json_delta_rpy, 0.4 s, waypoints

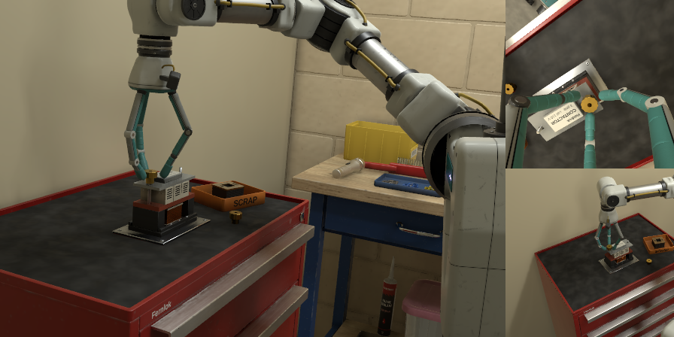R 575 -170 120, -1 0 -100, 96 27 0, 32, tips 0 -23 199, 20 11 199, -19 12 199. Base. Camera 154 866 392, 22 -95 -22, -97 -24 7

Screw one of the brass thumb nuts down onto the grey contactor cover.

{"arm": {"position": {"x": 0.0, "y": -0.2, "z": -0.5}, "rotation": {"roll": 0.2, "pitch": -0.1, "yaw": 67.0}, "thumb": {"thumb_x": 0.0, "thumb_y": 0.2, "thumb_z": 0.0}, "index": {"index_x": 0.0, "index_y": 1.0, "index_z": 0.0}, "middle": {"middle_x": -0.1, "middle_y": 0.0, "middle_z": -0.1}}, "base": {"forward": -0.1, "left": -0.1, "turn_left": 0.0}}
